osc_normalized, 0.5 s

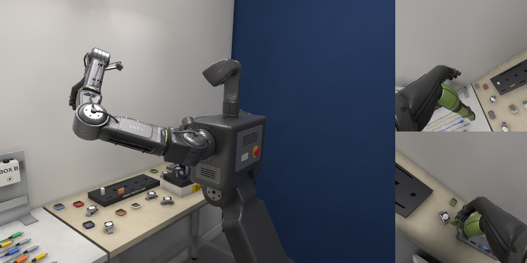R 529 -241 137, 0 -1 -100, 100 -2 0, 1, tips 15 38 124, 24 53 125, 6 54 125, -10 43 56, -22 42 50. L 498 289 462, 0 0 -100, -100 0 0, 96, tips 15 12 123, 21 -106 124, 4 -106 125, -13 -107 122, -28 -104 102. Base. Camera -532 947 657, 58 -78 -23, -80 -60 3

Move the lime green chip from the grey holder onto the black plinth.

[-0.015, 0.741, -0.005, -0.013, -0.015, -0.002, 1.00, 0.000, 0.000, 0.000, 0.000, 0.000, 0.000, 0.000, 0.000, 0.000, 0.000, 0.000, 0.000, 0.000, 0.000, 0.000, 0.001, 0.005, -0.001, 0.000, 0.000, 0.000, -1.00, 0.000, 0.000, 0.000, 0.000, 0.000, 0.000, 0.000, 0.000, 0.000, 0.000, 0.000, 0.000, 0.000, 0.000, 0.000, 0.000, 0.000, 0.000]
